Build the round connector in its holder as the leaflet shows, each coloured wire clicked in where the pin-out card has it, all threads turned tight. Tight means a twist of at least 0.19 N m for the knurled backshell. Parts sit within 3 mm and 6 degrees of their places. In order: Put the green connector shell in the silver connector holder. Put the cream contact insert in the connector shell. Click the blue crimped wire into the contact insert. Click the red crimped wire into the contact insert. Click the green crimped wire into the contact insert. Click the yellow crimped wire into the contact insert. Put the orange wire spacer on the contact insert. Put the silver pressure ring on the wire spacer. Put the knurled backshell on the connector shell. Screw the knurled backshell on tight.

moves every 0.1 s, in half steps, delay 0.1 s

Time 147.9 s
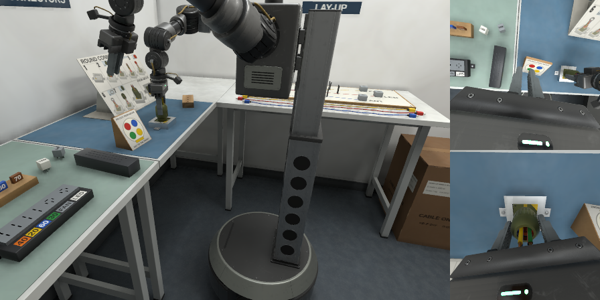C527 R431597528500600500495500400062e458507579 L412544464462591514535500594013e453467396

R502500500500470500500
R500500500500460500500
R500500500500460500500
R500500500500460500500
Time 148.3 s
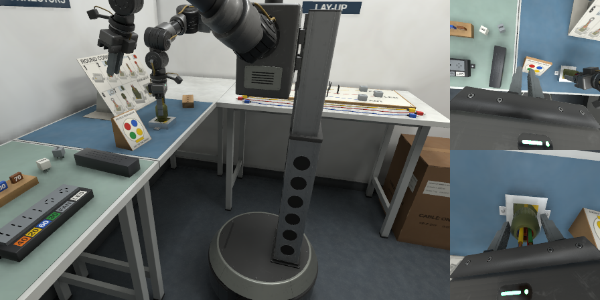C527 R431597528499600500515500401062e458506578 L412543464462591514535500594013e453466396

R502500500500456500500
R502500500500430500500e501482492
R500500500500402500500
R500498502500386500500
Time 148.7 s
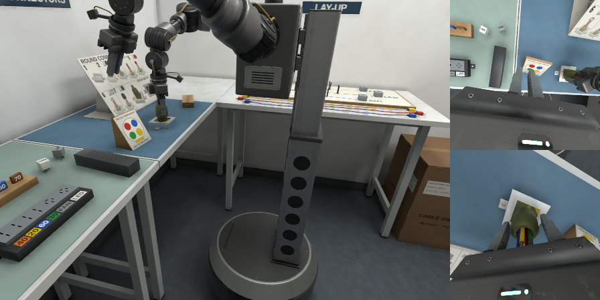C527 R431597528500600500553500415062e458502577 L412543464462591514535500594013e452466396

R502500500500382500500e504470484
R500498500500382500500
R500500500500382500500
R500500502500380500500e506468481
